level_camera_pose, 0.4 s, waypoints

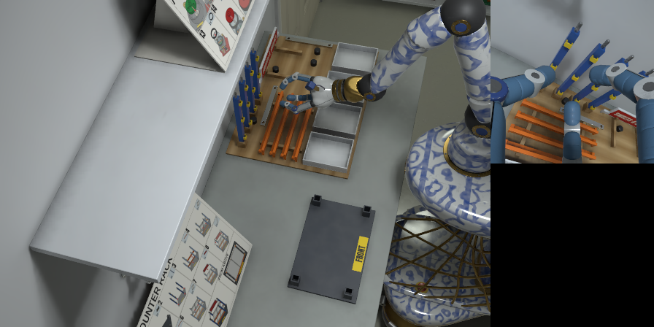R 10 1388 1117, -89 38 25, 27 0 96, 38, tips 0 -27 147, 24 13 147, -23 13 147. Base. Camera 1684, -7 84 54, 100 8 0
R503847529411538525527500596038t500500500i500500500m500500500 B500500500

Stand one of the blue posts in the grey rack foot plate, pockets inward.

R473862538412539526528500596038
